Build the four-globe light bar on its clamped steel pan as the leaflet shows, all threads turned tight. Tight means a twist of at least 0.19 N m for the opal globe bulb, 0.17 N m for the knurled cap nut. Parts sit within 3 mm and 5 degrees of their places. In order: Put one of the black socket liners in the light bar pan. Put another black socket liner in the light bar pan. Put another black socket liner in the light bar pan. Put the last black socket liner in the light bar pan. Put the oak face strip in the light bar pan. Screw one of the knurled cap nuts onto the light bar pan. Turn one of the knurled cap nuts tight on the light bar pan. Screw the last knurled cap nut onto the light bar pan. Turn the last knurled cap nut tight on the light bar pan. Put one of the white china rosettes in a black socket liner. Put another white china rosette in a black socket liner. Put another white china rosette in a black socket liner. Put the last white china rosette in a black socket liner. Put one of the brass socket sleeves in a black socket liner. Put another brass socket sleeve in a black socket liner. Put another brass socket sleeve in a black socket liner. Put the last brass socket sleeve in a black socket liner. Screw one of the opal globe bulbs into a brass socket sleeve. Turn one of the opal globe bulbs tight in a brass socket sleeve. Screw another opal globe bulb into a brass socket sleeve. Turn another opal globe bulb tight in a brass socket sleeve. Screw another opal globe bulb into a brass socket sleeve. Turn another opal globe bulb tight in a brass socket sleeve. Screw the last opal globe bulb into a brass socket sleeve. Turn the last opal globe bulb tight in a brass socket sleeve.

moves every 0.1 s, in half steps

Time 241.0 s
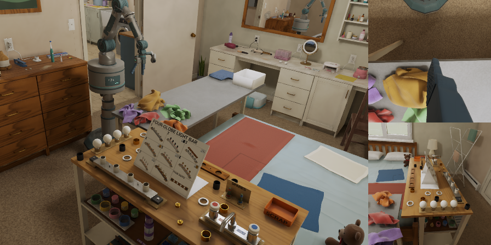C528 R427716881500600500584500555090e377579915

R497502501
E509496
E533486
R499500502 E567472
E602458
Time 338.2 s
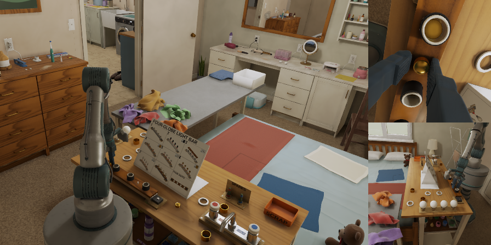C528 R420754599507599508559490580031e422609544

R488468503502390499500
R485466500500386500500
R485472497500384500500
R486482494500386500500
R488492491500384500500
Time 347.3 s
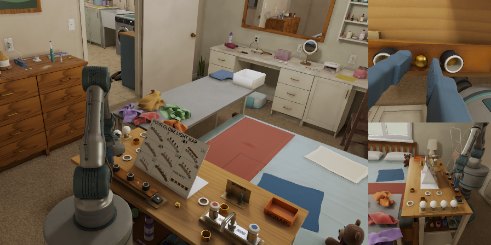C528 R421749594508599493570489429031e422608543

R509536511500384500500
R504524509502404499500
R498512507502430499486
R495506503502462500500
R498504500
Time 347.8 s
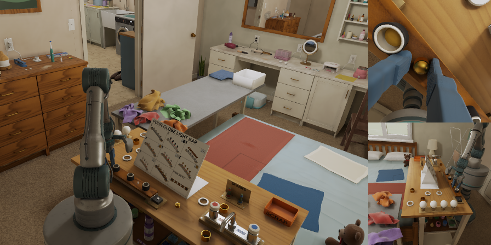C528 R422754596510599499599490493031e421611545

hold
hold
R502500498500500500500
R502500496500506500500
R500500494500528500500
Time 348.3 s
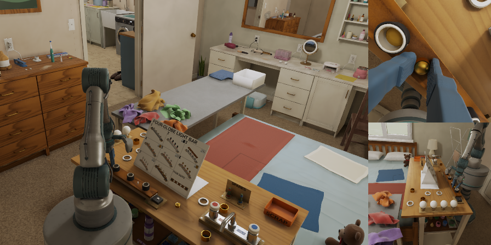C528 R422754596510599500599490494024e421610545

R497500490500556500500
R497500488500586500500
R495502487500608500500
R491500489501618502500
R490500490501620502500
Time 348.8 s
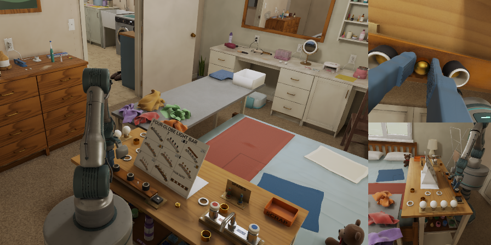C528 R421754594508599494576489435024e421611546

R489500492501620501500
R487500494499620502500
R486500497499620502500
R486500500500620502500
R488500503500620502500
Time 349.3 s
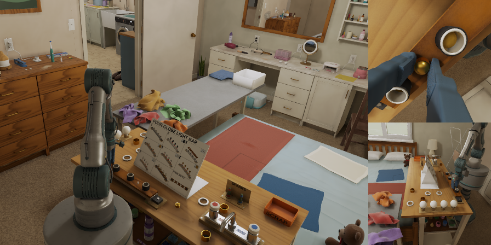C528 R417754593497599490471490405024e423612547

R489500505501618502500
R490500508501618502500
R492500509501620502500
R496500512502620501500
R498500513502620501500
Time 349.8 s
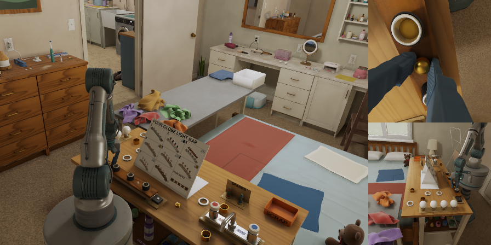C528 R415754596490600498403490477024e424611546

R501500513500620502500
R504500512500620502500
R508500511502618502500
R510500509503618501500
R512500506503614500500
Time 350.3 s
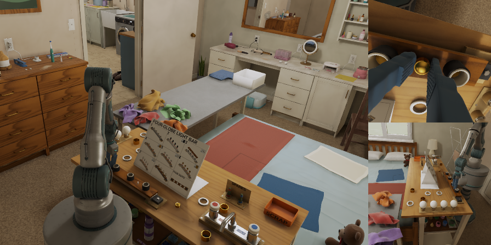C528 R416754599493599507432490573024e424609544

R513500504501612501500
R513500501502610501500
R513500499502608501500
R513500496502610500500
R512500494502612500500
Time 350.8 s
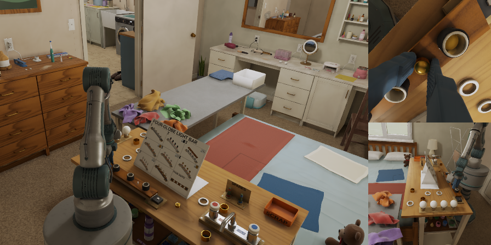C528 R419754600502599510521490597024e422609544

R510500492500602500500
R508500492500584500500
R506500494500554500500
R503500495500526500500
hold
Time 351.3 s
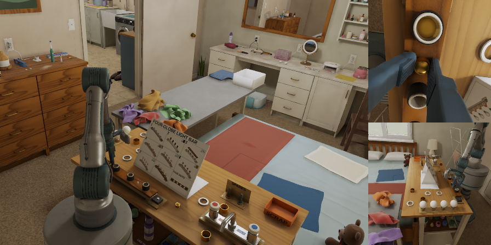C528 R421754599508599507573489567024e421610544

hold
R500500497500498500510
R500500497500498500507
hold
hold
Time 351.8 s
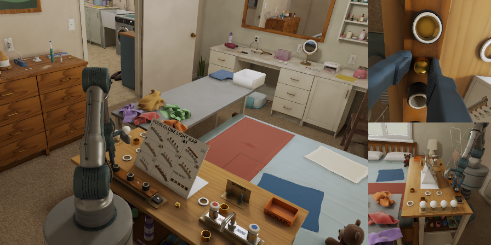C528 R421754599508599507573489567031e421610544

hold
R499500499500484500500
R499498504500460500500
R494490506500430500500
R491480505502406499500
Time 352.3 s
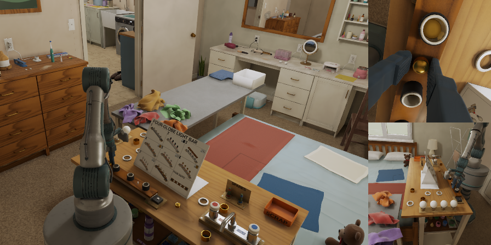C528 R420754600506599508554490584031e422609544

R487470501502392499500
R487466499500386500500
R485470497500384500500
R486482494500384500500
R486492491500384500500
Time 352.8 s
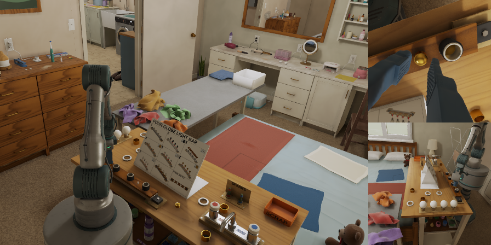C528 R417747600497599510470489595031e424605539

R488498488500384500500
R490500486500382500500
R493500484499380499500
R497500483499378498500
R500500481500378500500
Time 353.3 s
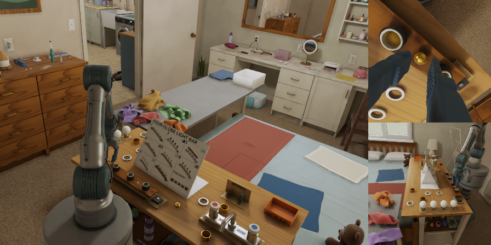C528 R414746597490600502401490513031e425606539

R504502481498380500500
R506502482498380500500
R507502485500380500500
R510500485500380500500
R513500488500380497500
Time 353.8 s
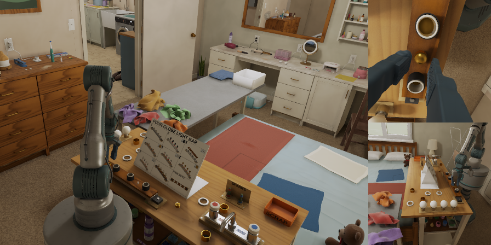C528 R416746593493599492440490421031e424607541

R517502492500380497500
R515502495499380498500
R516502498500382500500
R514508502500382498500
R515520505500380498500
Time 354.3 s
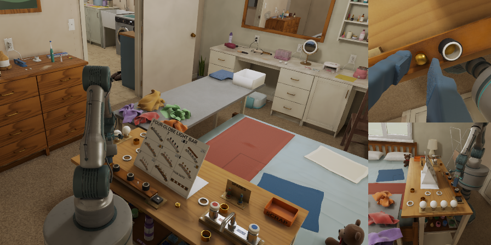C528 R419746593503599490529490405031e423607541

R512530507501380498500
R510536510500380500500
R507532510501388499500
R503522510502408499500
R498512505502436499486
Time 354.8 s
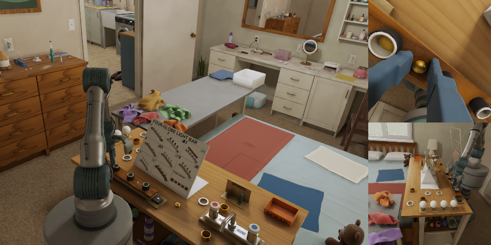C528 R422754596510599498598490481031e421610545

R494506503500468498500
R498502500500490498500
R500500498
hold
hold
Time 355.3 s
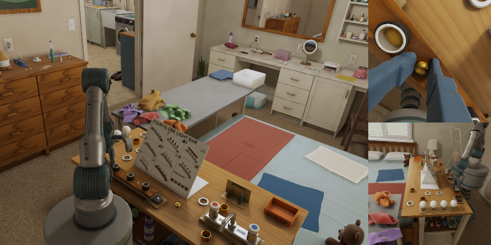C528 R422754596511599499599489496024e421611545

R502500496502510502500
R500500494502534502500
R497500490500560500500
R496500488500586500500
R495500487500602500500
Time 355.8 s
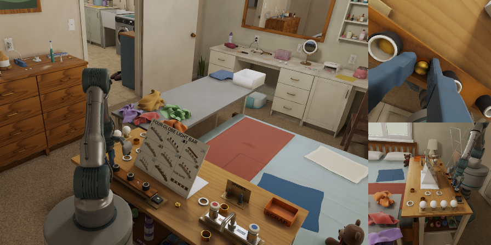C528 R421754595510599496591489460024e421611546

R493500488501610502500
R490500490499610503500
R489500492499610501500
R489500495499608502500
R488500497500608500500
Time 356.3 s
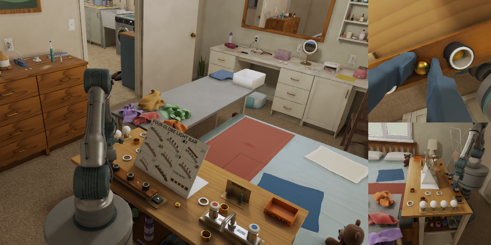C528 R419754593502599490519490402024e422612547

R488500500500608500500
R488500502500610502500
R489500504500610502500
R491500506501610502500
R493500507501608502500
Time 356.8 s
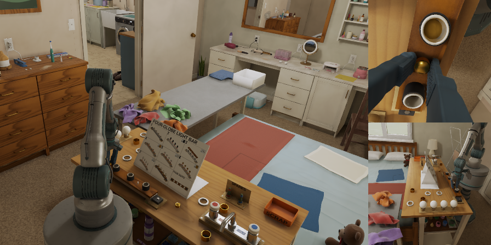C528 R416754594493599492431490429024e424611547

R494500508501608501500
R496500509500602500500
R499500508500586500500
R500500506502562500500
R500500502502534500500
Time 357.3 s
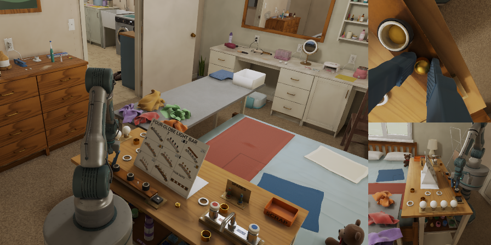C528 R415754596490600500400490500024e425610545

hold
hold
R500500498500498500510
R500500498500498500507
hold
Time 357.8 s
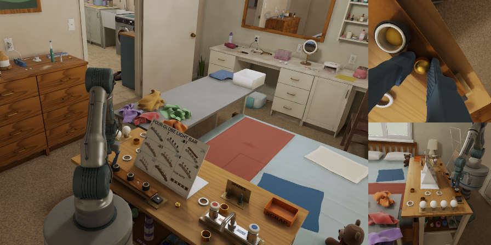C528 R415754597490600501401490505033e424610545

hold
R502500496
R500500494500480500500
R498500490500454500500
R498502488500430500500
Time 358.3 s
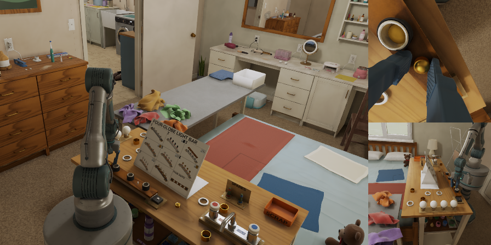C528 R415754596490599499401490490031e424610545

R501502486500416500500
R505502489500418500500
R508500490500428500485
R506500494500454500500
R504500495500480500500
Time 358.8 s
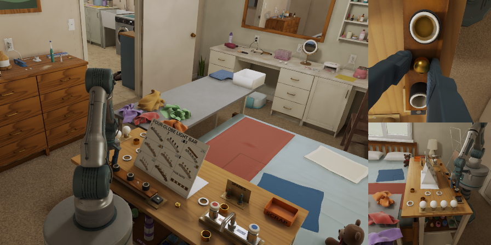C528 R416754594492599494425490434030e424611546

hold
hold
hold
hold
R499500499500520500500
R497500503500546500500
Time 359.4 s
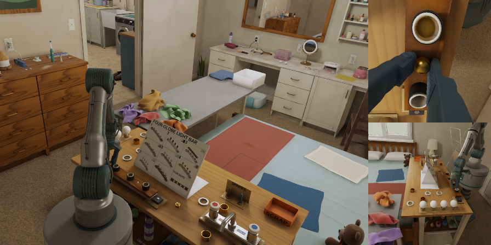C528 R416754594492599494424490436024e424611546

R496500507500580500490
R496502509500606500500
R497502510502620501500
R501502511502624500500
R504502510502626502490
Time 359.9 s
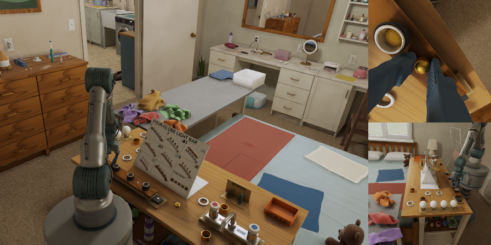C528 R415754597491600502402490517024e424610545

R508502511500626502500
R508502508501622502500
R509502506501618502500
R511502502501616501500
R513502501502612501500
